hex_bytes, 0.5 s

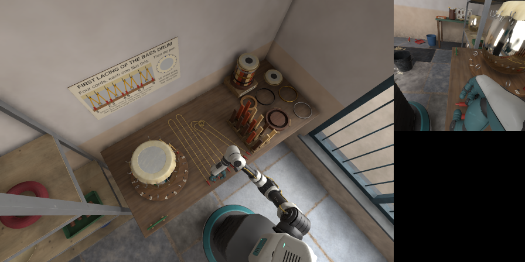R 175 1302 204, 11 87 -48, -97 -1 -26, 13, tips 17 26 106, 18 65 107, 6 43 74, -10 40 66, -21 39 60. Base. Camera 1405, 3 92 38, 100 -3 0

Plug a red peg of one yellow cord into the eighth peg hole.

7F77EB803800800800DCC80080E7FA8058097F98017FE7F280080080080080080076A4C6A19
